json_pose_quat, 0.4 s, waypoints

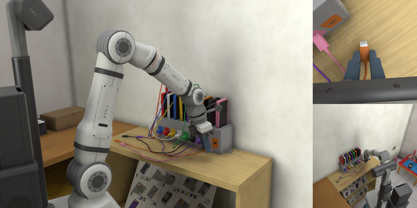R 546 52 51, 26 -4 -96, -16 -99 0, 15. Camera -184 -921 532, 45 86 -24, 88 -47 -4
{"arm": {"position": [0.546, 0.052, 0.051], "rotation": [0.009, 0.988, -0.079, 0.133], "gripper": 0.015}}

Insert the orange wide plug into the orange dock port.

{"arm": {"position": [0.555, 0.061, 0.056], "rotation": [-0.012, 0.988, 0.074, 0.133], "gripper": 0.000}}
